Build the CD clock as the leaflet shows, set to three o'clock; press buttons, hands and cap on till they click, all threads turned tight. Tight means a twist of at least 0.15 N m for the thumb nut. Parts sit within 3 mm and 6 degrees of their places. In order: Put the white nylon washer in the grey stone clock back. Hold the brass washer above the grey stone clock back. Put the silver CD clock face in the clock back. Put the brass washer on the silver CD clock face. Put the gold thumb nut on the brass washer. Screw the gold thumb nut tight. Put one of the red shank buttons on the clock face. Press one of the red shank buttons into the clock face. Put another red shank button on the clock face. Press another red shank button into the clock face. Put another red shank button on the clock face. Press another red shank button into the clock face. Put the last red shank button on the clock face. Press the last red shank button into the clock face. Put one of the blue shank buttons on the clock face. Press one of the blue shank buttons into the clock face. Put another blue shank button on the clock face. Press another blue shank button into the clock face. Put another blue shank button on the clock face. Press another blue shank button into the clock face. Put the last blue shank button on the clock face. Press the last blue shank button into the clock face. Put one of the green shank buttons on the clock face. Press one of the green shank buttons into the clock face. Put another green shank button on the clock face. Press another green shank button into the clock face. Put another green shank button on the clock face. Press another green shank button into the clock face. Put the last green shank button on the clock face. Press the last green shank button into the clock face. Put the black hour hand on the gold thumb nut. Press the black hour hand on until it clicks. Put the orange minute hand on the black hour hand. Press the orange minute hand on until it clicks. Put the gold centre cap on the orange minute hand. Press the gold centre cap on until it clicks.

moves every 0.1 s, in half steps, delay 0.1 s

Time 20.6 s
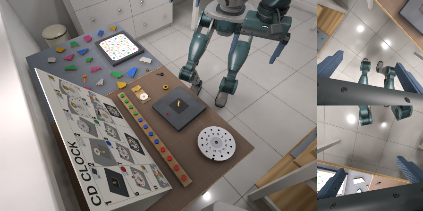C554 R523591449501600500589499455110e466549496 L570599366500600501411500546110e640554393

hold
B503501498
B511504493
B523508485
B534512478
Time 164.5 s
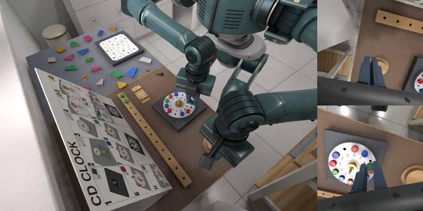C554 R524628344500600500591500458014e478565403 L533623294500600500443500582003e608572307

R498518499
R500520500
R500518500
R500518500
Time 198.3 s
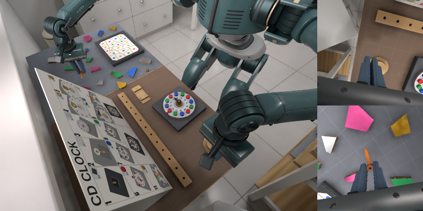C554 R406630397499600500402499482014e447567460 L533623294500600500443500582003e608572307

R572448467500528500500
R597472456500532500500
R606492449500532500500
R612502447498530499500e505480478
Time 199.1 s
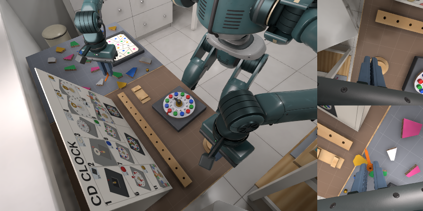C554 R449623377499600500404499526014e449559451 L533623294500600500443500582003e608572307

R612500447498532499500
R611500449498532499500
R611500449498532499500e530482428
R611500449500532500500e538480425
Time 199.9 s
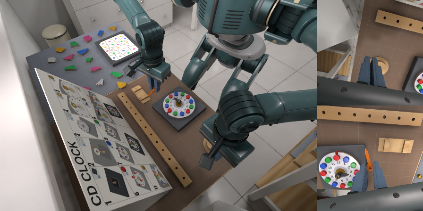C554 R496623355499600500426499567014e464553421 L533623294500600500443500582003e608572307

R582500465500524500500
R566504471500518500500
R551506475498512499500
R528506486498506499500
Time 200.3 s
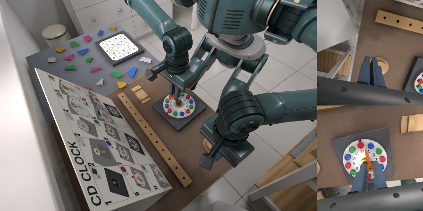C554 R511624348499600500436499577014e474553411 L533623294500600500443500582003e608572307

hold
hold
hold
R500502500501500498500
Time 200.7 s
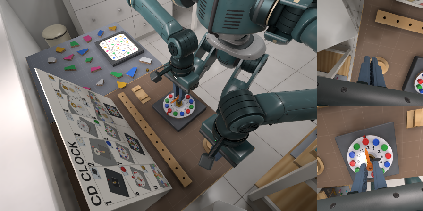C554 R512624348499600499436500577014e474553410 L533623294500600500443500582003e608572307

R500504500
R500510500
R500514500
R502516501
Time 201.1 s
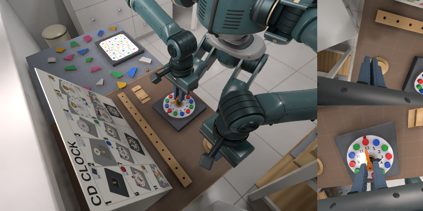C554 R512626348500600500437500577014e474554410 L533623294500600500443500582003e608572307

R500514500
R500508500
hold
hold
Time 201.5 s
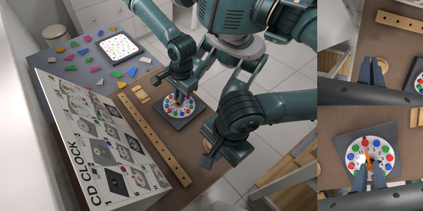C554 R512628348500600500437500577014e474555409 L533623294500600500443500582003e608572307

R500504500
R500506500500502500500
hold
R500502500500500500510
R500502500500500500506
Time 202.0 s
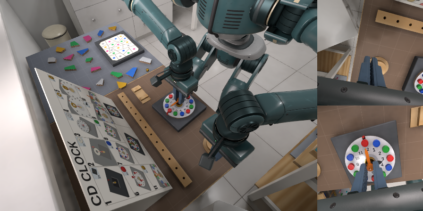C554 R512629348500600500437500578014e474556409 L533623294500600500443500582003e608572307

hold
hold
R502498501
R502490501
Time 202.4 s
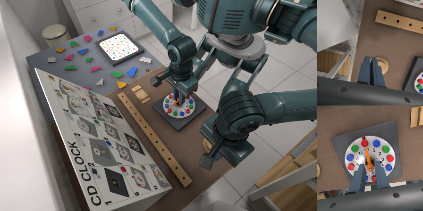C554 R512629348500600500437500578020e474556409 L533623294500600500443500582003e608572307

R500484500
R500488500501500498500
hold
hold
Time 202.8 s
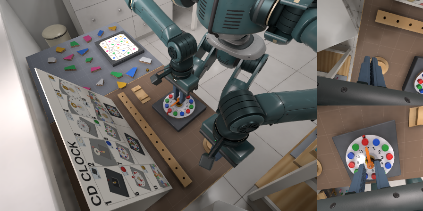C554 R513627348501600500437500578020e474555410 L533623294500600500443500582003e608572307

hold
R500500500500500500489
hold
hold
hold
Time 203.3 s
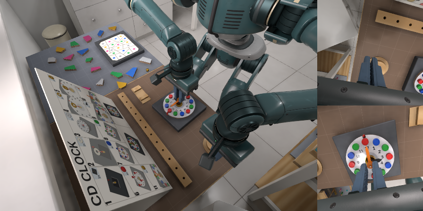C554 R513627348501600500437500578008e474555410 L533623294500600500443500582003e608572307

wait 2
R500510500
R499520502
R499528502
R499534502
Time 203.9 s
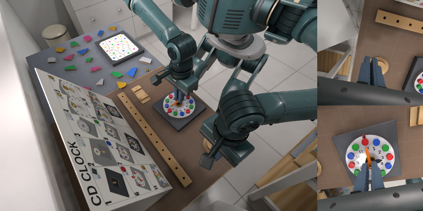C554 R513627348500600499437501578008e474555410 L533622294499600500443500582003e608572307

R499536502
hold
R499538502
hold
R499532502
R499508502
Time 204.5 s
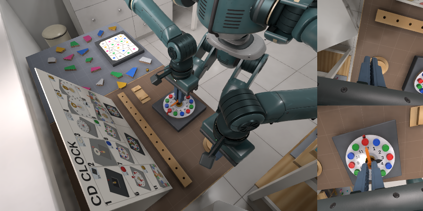C554 R513627348500600499437501578008e474555409 L534622294499600500443500582003e608572307

R496482505502500501516
R479472532
R463474562
R448488586
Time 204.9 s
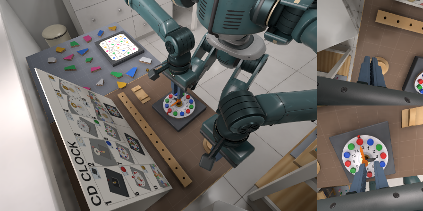C554 R509623354500600500437500578024e469552416 L533622294499600500443500582003e608572307

R441496596
R440500604503498499500
R439500606e450488605
R437500605
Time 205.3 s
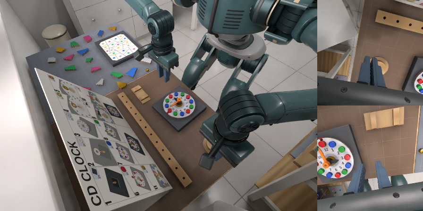C554 R496623376500600500437500577024e456549437 L533623294500600500443500582003e608572307

R438500604500500500500
R441504603
R444510595
R459534571502498501500
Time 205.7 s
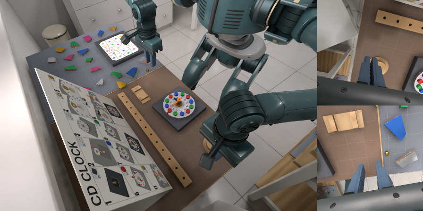C554 R483624398501600500437501577024e450552463 L533623294499600500443500582003e608572307

R473558545
R488566521
R498556505e495516491
R500532500
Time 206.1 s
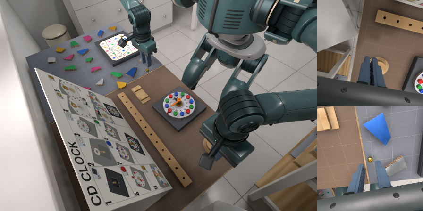C554 R480636404500600500436500577024e448558468 L533623294500600500443500582003e608572307

R500510500
hold
hold
R500510500
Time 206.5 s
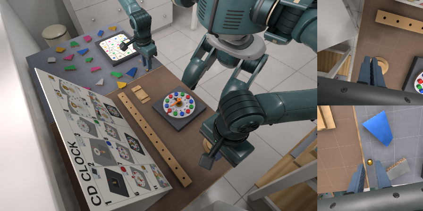C554 R480638404500600500436500577024e448558467 L533623294500600500443500582003e608572307

R498522499
R499524497
R501520498
R500512500
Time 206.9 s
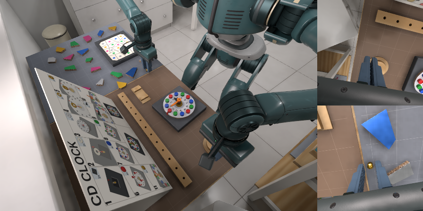C554 R480642404500600501436500577024e448560465 L533623294500600500443500582003e608572307

hold
hold
R500498500498500499476
hold
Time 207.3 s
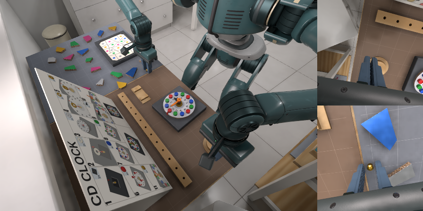C554 R480643404500600500436500577017e447561466 L533623294500600500443500582003e608572307

R500500500
hold
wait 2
R500484500
R500462500
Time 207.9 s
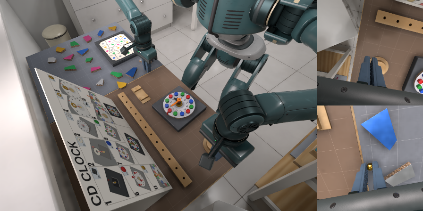C554 R480642404500600500436500577012e448560467 L533623294500600500443500582003e608572307

R500436500
R502420495
R518424464502500501500
R537446433e514456421
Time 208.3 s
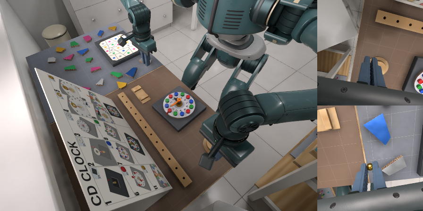C554 R480628403500600499436501577012e449554466 L533623294500600500443500582003e608572307

R554472410e522462389
R561490398
R563500395
R562502392
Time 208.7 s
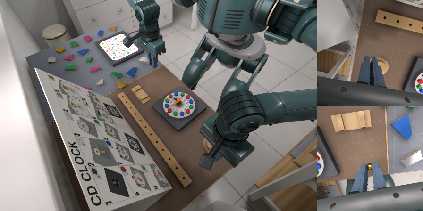C554 R492622383500600501436499577012e455549441 L533623294500600500443500582003e608572307

R561502394
R561502398
R554502410
R545502419
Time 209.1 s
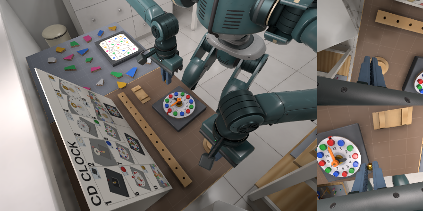C554 R505622361500600501436499577012e466551419 L533623294500600500443500582003e608572307

R536504435
R529508451
R515506472
hold
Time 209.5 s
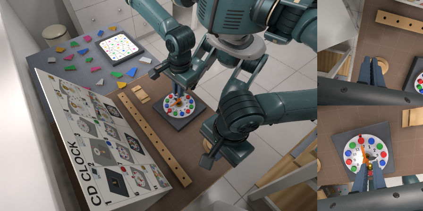C554 R512623348500600501436500577012e474554410 L533623294500600500443500582003e608572307

hold
hold
R500502500
R499504502
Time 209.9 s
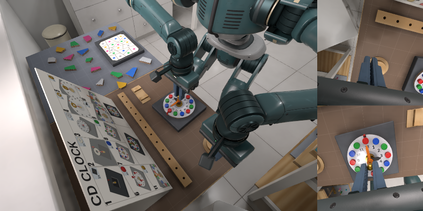C554 R512623348500600500436500577012e474554410 L533623294500600500443500582003e608572307

R499508502
R500510500
R500512500
R500512500
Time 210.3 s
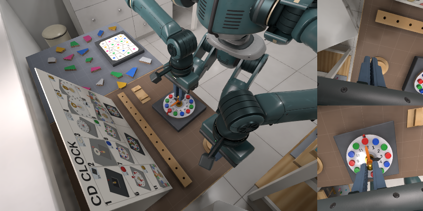C554 R512625348500600500436500577012e474555410 L533623294500600500443500582003e608572307

R500508500
hold
R500502500
hold
R500502500500500500510
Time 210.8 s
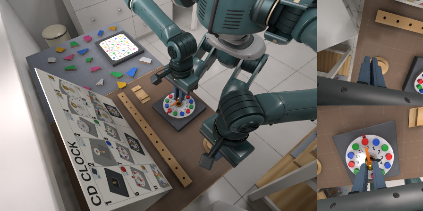C554 R512626348500600500436500577012e474555410 L533623294500600500443500582003e608572307

R500502500500500500506
hold
hold
R500498500
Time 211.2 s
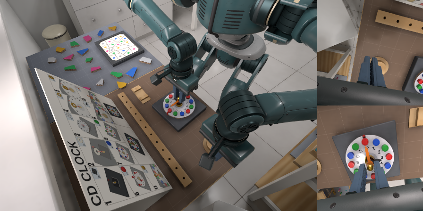C554 R512627348500600500436500577018e474555410 L533623294500600500443500582003e608572307

R500488500
R500478500
R500482500
hold
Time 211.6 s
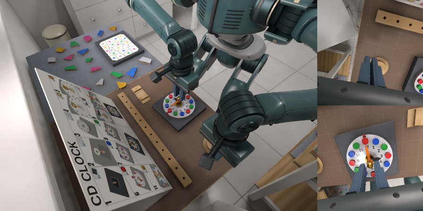C554 R513624348500600500436500577018e474554410 L533623294500600500443500582003e608572307

hold
R500500500500500500489
hold
hold
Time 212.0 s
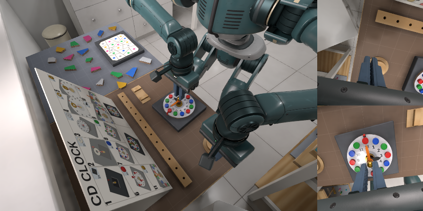C554 R513623348500600500436500577004e474554410 L533623294500600500443500582003e608572307

hold
R500502500
R500510500
R500520500
R500528500
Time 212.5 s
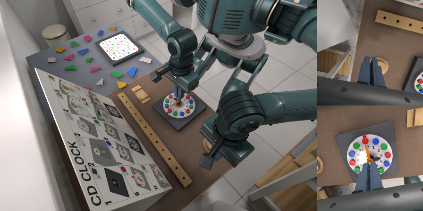C554 R512624348500600500436500577004e474554410 L533622294500600500443500582003e608572307

R500536500500500500500
R499536502
hold
hold
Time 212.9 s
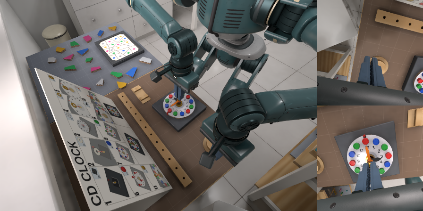C554 R512624348500600498436501577004e474554410 L533622294499600499443500582003e608572307

R500536500
R500532500 L499502497501500498540
R500516500 L499502497501500498540
R498496505502500501540 L499502497500500500540
R492486532500500500540e485476524 L498500499500500500540
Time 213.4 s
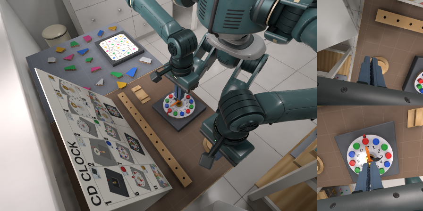C554 R512624348500600500436500577004e474554410 L533623294500600500443500582003e608572307

R487480562500500500540 L500496500500500500540
R480484588500500500540 L499498502500500500540
R477496599500500500540 L500500500500500500540
R475500603501500498535 L500502500500500500540
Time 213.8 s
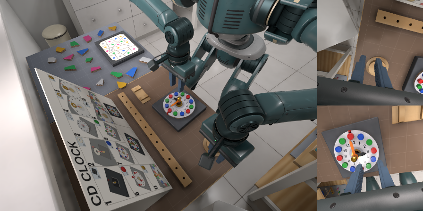C554 R509621362499600499436500577040e465548423 L533623294500600500443500582029e608572307

R477500599 L500500500500500500536
R479500589
R483500576
R491500544
